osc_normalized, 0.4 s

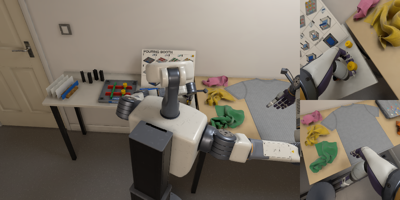R 540 -392 1075, -24 49 -84, 85 -31 -42, 96, tips 15 -12 123, 21 106 124, 4 106 125, -13 107 122, -28 104 102. L 647 96 818, 0 0 -100, -91 -41 0, 28, tips 15 -22 125, 24 -65 126, 7 -64 126, -10 -40 66, -22 -39 59. Base. Camera -534 -234 1846, 67 37 -65, 48 -88 -1

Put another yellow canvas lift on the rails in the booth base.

[0.000, 0.000, 0.000, 0.000, 0.000, 0.000, -1.00, 0.000, 0.000, 0.000, 0.000, 0.000, 0.000, 0.000, 0.000, 0.000, 0.000, 0.000, 0.000, 0.000, 0.000, 0.000, 0.000, 0.000, 0.000, 0.000, 0.000, 0.000, 0.78, 0.007, -0.085, -0.018, -0.007, 0.042, -0.004, -0.006, -0.002, -0.007, 0.000, 0.000, -0.020, 0.005, 0.000, -0.019, 0.000, 0.000, 0.000]
